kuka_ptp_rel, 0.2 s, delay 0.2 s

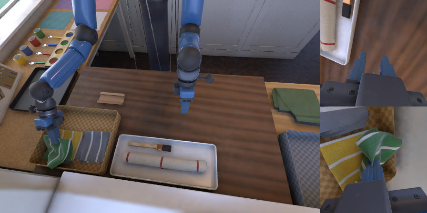R joints 13 26 69 10 -58 -105, 716 -334 906, 62 0 -78, 78 -1 62, 3. L joints -1 11 108 -1 -104 -83, 537 207 956, 25 0 -97, -96 -9 -25, 34. Torso joints 736. Base. Camera 862 179 1540, -48 -11 -87, -11 99 -6

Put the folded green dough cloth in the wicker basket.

R: PTP_REL {A1 0.28, A2 -1.99, A3 1.20, A4 0.75, A5 1.74, A6 -0.70}
R: GRIP(0.9)
